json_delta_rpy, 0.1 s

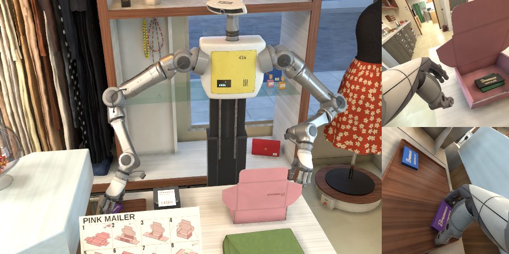R 475 -577 18, -5 -20 -98, 91 -42 4, 96, tips 9 -5 134, 25 107 135, 7 107 135, -12 108 132. L 463 238 132, 2 -34 -94, -99 -12 3, 49, tips 13 -18 134, 25 -84 135, 7 -84 135, -12 -85 132. Base. Camera 1850 -230 1118, -89 1 -45, 2 100 -3

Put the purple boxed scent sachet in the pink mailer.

{"right": {"grip": 0.85, "thumb": {"thumb_x": 1.0, "thumb_y": 4.0, "thumb_z": 0.0}, "index": {"index_x": 0.0, "index_y": -4.0, "index_z": 0.0}, "middle": {"middle_x": 0.0, "middle_y": -4.0, "middle_z": 0.0}, "ring": {"ring_x": 0.0, "ring_y": -3.0, "ring_z": 0.0}}, "left": {"grip": 0.48}}
